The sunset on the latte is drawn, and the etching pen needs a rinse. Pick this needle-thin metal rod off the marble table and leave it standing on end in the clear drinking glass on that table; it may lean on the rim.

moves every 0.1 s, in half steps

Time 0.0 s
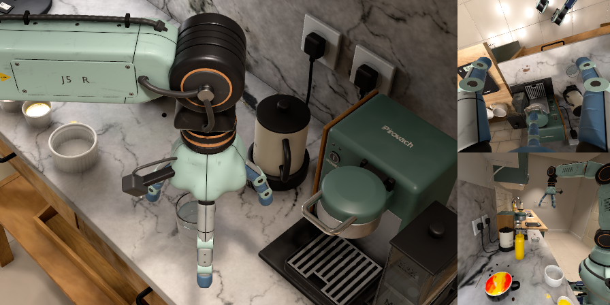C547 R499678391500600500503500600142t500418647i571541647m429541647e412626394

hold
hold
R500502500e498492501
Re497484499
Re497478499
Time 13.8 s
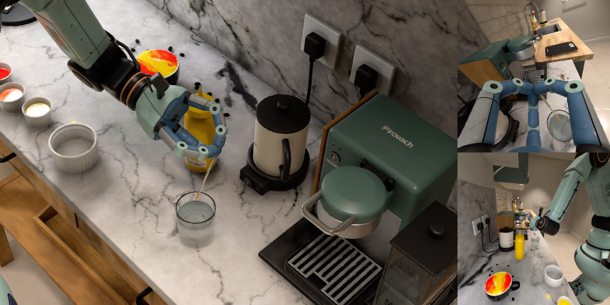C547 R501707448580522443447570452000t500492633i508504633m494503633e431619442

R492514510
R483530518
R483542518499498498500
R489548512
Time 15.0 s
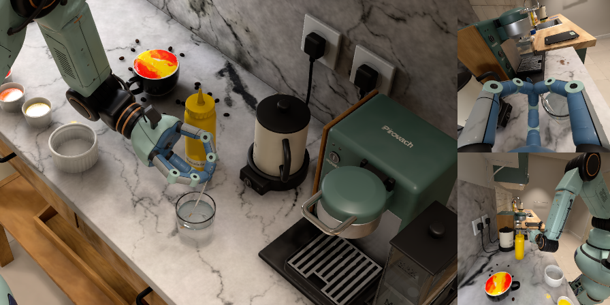C547 R498728451580521444448570451000t500492633i508504633m494503633e436633456

R500504500
hold
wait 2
Rt500501498i497499497m503499497
Rt500495500i502502499m497503499
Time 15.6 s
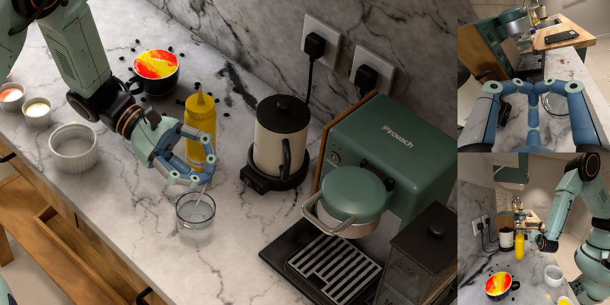C547 R498728451580521444448570451000t500492633i508504633m494503633e436634456

Rt500491500i506504499m492505499
Ri507504501m491506500
hold
Rm497502501
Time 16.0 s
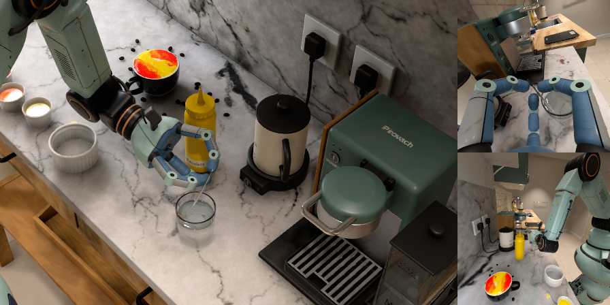C547 R498728451580521444448570451016t500483633i514508633m486508632e436633456

Ri501501500
R498500501t500499500
R488494508
R477486516
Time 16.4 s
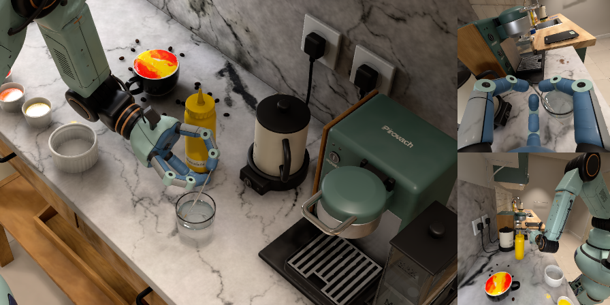C547 R497728452580521444448570451019t500483633i515509633m485509633e435633456

R462476523
R456468527t500494500i505503500m495503500
R456458527t500487501i511506500m489506500
R459456525t500489500
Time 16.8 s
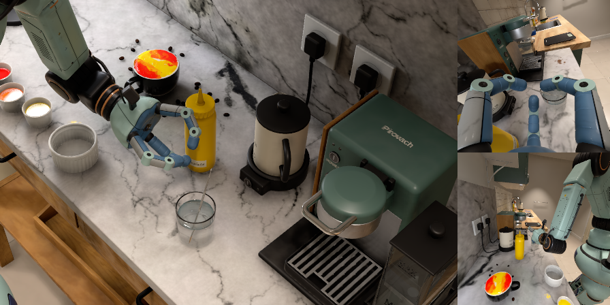C547 R488721457580521444448570451029t500477633i519511633m481511633e427628456

R470462520i507504500
R482472512
R490486507
R497496502
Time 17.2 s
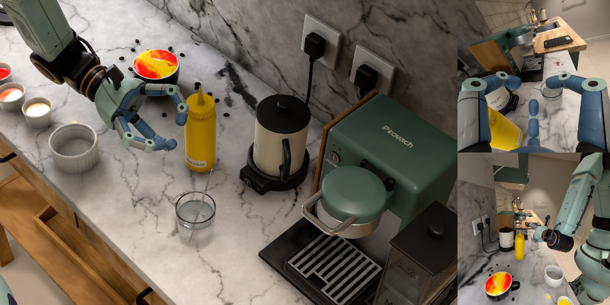C547 R483714460580521444448570451044t500470633i526515633m474515633e423624455

hold
hold
hold
hold
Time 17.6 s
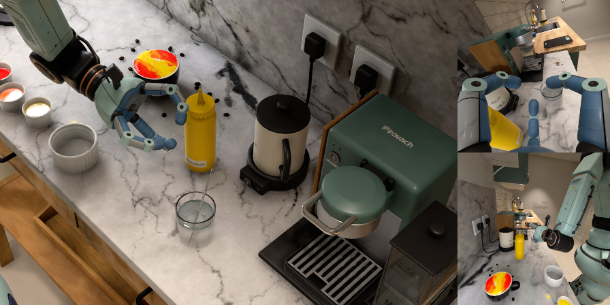C547 R483714461580521444448570451044t500470633i526515633m474515633e423624455

hold
hold
hold
hold
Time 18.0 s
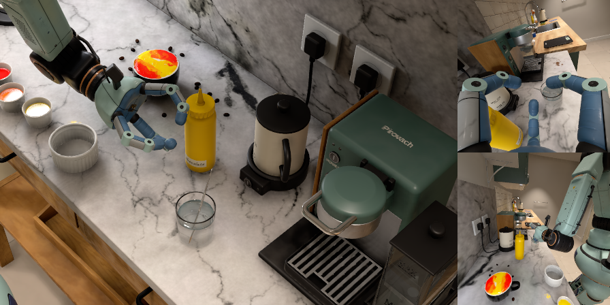C547 R483714461580521444448570451044t500470633i526515633m474515633e423624455

done
